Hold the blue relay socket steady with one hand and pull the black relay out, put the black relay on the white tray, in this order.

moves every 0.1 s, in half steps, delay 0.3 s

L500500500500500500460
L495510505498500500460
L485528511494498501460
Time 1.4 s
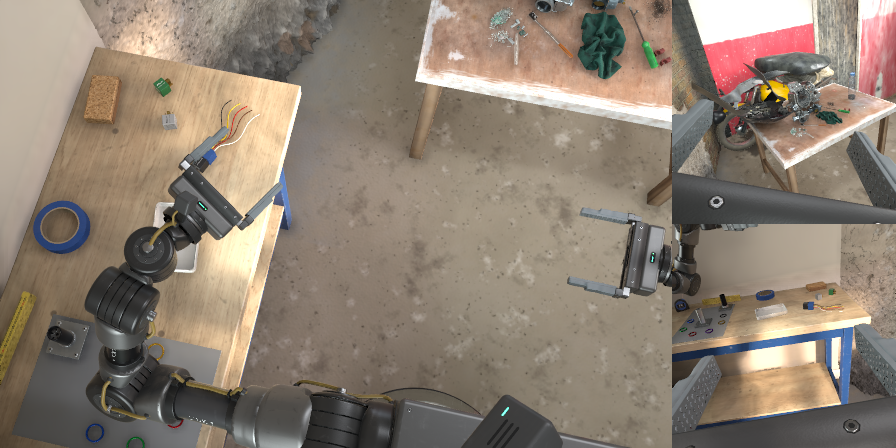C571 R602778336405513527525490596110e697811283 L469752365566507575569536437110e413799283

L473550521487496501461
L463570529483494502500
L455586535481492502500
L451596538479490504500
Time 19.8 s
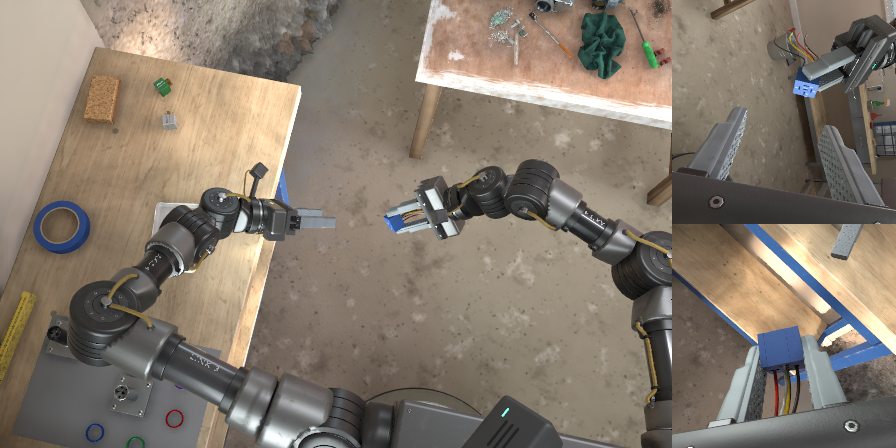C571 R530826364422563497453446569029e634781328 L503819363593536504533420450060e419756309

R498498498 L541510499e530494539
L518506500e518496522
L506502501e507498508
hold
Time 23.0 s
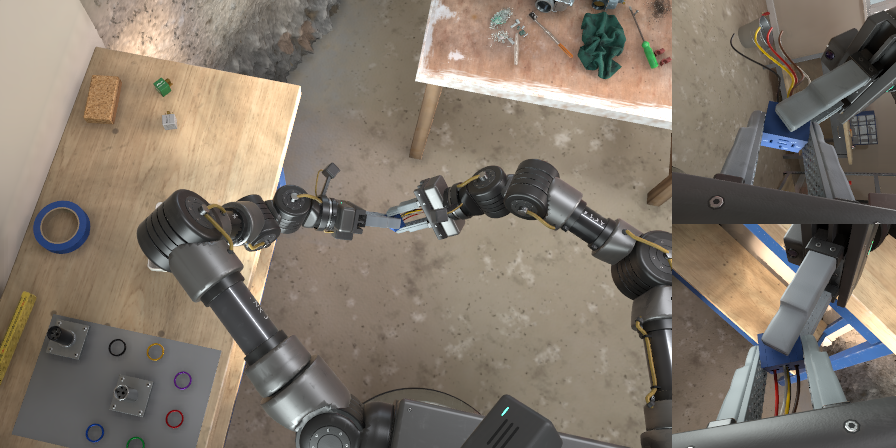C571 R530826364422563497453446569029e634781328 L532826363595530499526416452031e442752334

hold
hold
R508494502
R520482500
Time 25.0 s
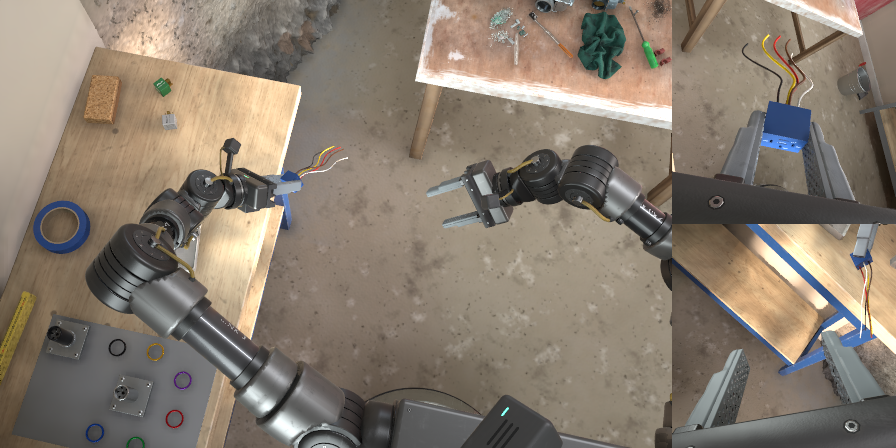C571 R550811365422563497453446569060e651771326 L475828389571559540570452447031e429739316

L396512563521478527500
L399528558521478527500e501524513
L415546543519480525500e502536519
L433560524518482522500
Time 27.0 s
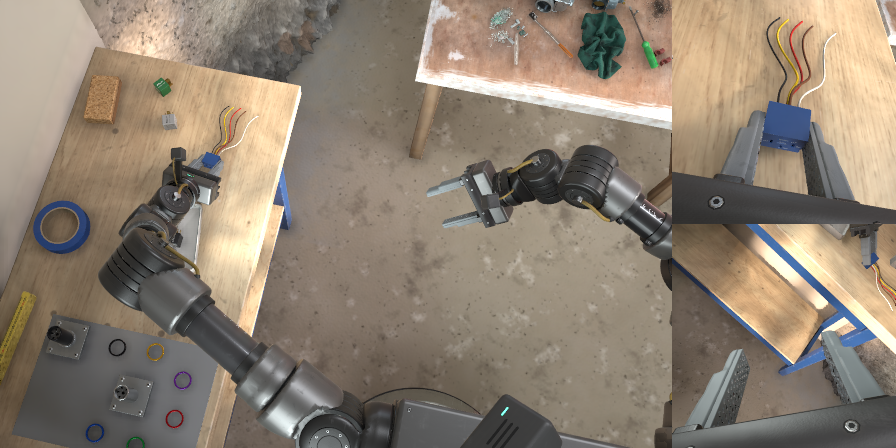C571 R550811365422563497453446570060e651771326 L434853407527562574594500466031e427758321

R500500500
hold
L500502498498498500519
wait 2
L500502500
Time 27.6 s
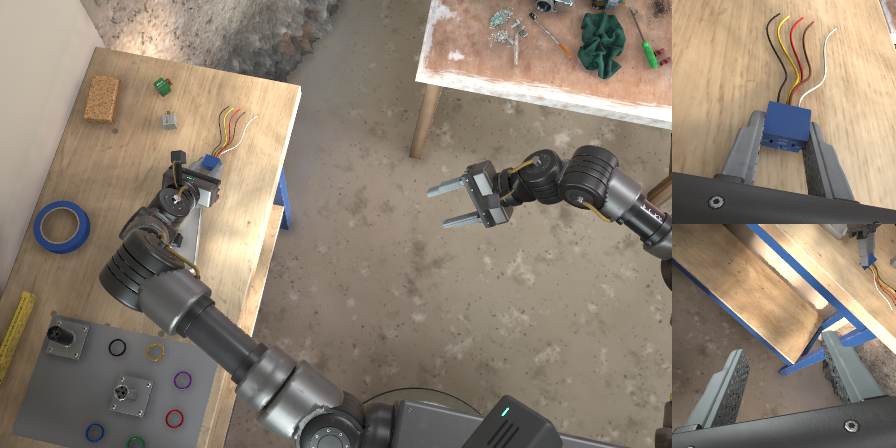C571 R550811365422563497453446569060e651772326 L434853407527561574594500466031e427759321

hold
hold
L501490496
L498476491
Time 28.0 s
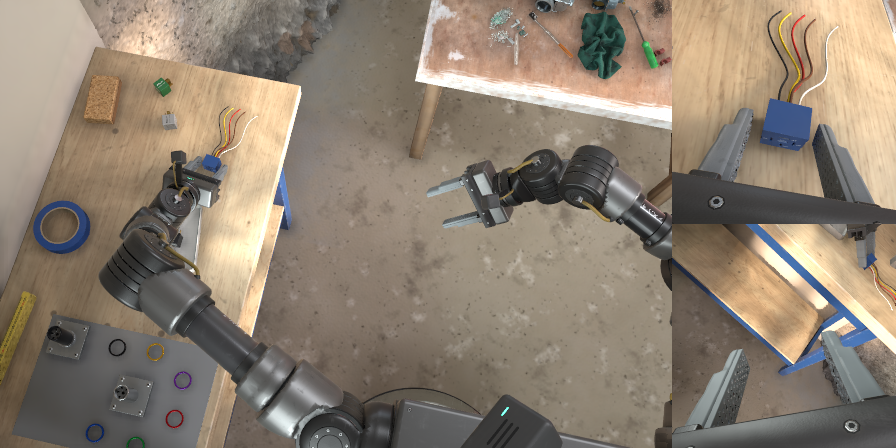C571 R550811365422563497453446569060e651772326 L434853407526562574594500467050e427759321

L495454485
L491434476
L489422467500500500510e490428461
L486416460e495422458
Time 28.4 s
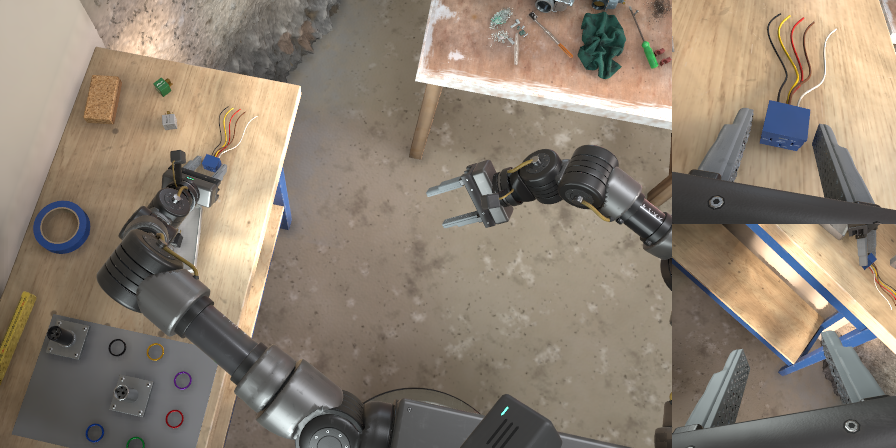C571 R550811365422563497453446570060e651771326 L433850406526562574594500467050e426754318

L485416458e499422457
L486426460e503430460
L489440467e505444468
L491456476e505460477
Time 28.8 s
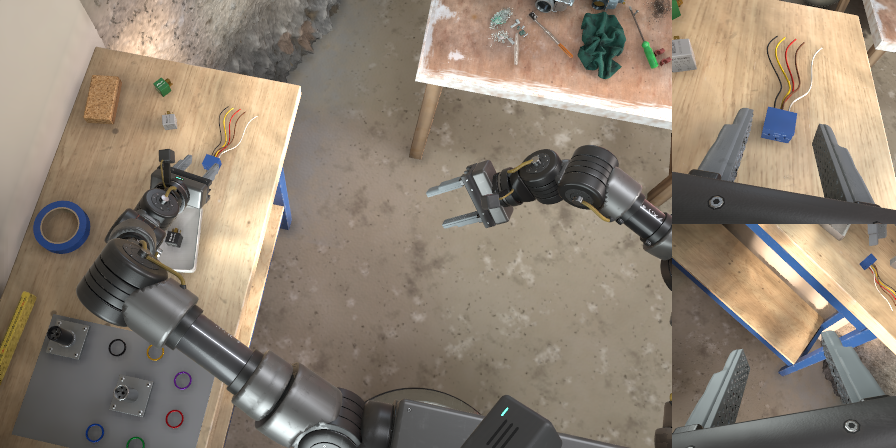C571 R550811365422563496453446569060e651772326 L431834399526562574594500467060e424739309

L495474485e505476487
hold
L500498500
hold
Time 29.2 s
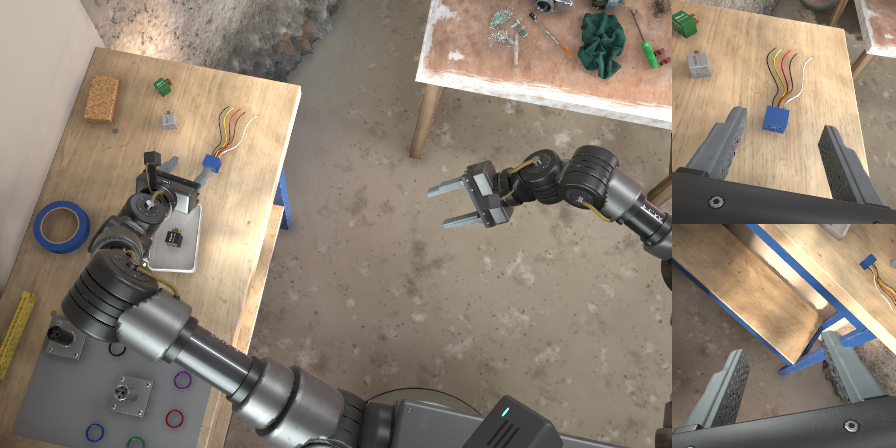C571 R550811365422563496453446569060e651772326 L429823392526562574594500467060e425730304

hold
hold
hold
hold
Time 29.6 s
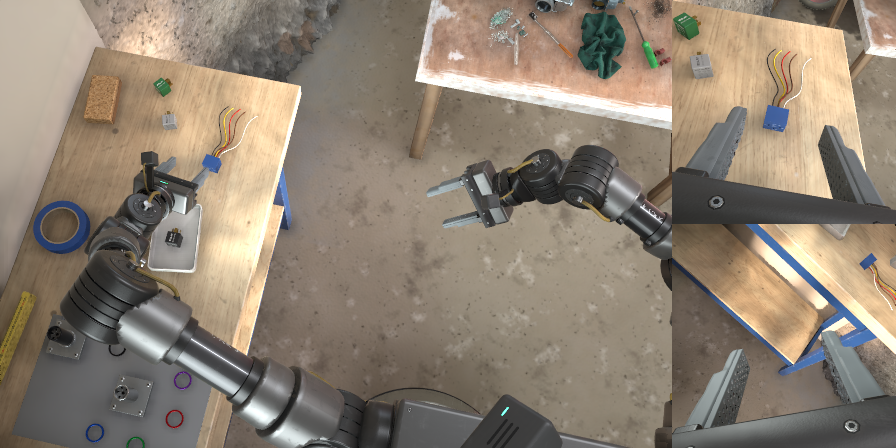C571 R550811365422563497453446569060e651771326 L428822392526562574594500467060e425730304

hold
hold
hold
hold
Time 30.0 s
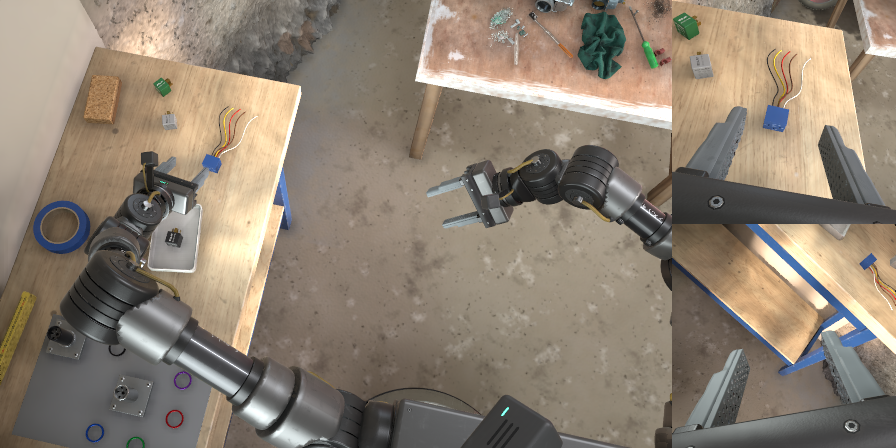C571 R550811365422563497453446569060e651771326 L428822392526562574594500467060e425730304

hold
hold
hold
hold
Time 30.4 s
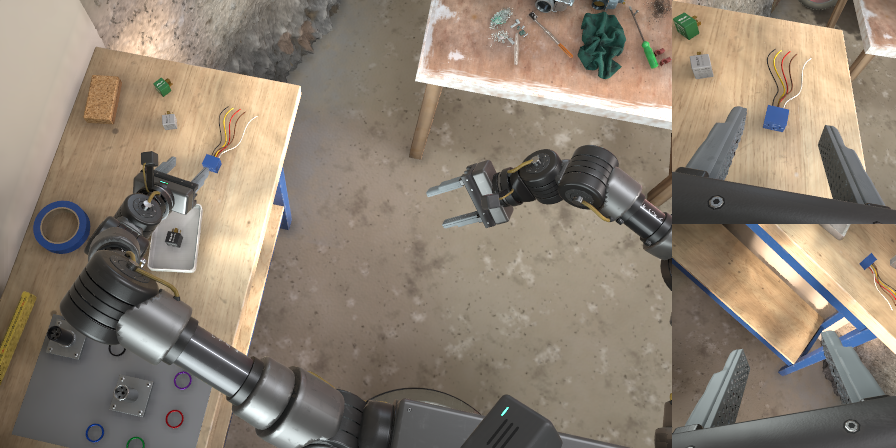C571 R550811365422563497453446569060e651771326 L428822392526562574594500467060e425730304

done
